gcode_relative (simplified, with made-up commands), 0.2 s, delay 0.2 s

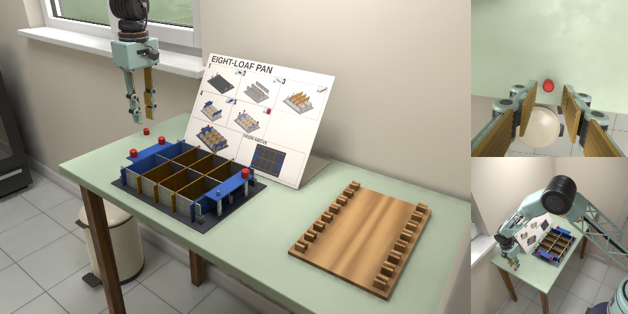R 837 181 73, -1 -1 -100, -100 0 1, 38. Base. Camera 106 -791 542, 69 55 -47, 62 -78 -1

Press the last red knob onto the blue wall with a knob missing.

G91 G1 X0.0 Y0.2 Z-7.8
